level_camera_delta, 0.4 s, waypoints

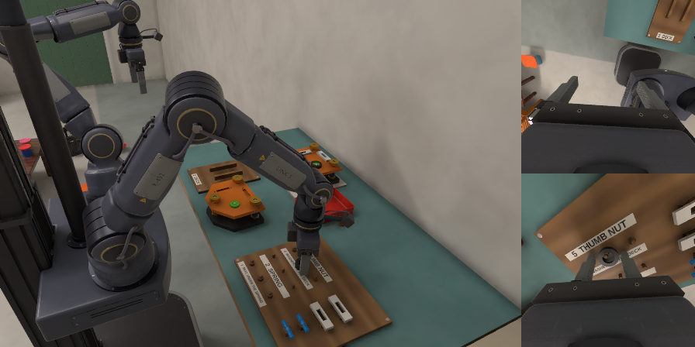R 118 647 611, 0 100 1, -3 1 -100, 48. L -397 387 1140, 0 100 0, 49 0 -87, 110. Base. Camera 663, 1 54 84, 100 -2 0

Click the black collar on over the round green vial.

R500497500500500500479 L500500500 B500500500
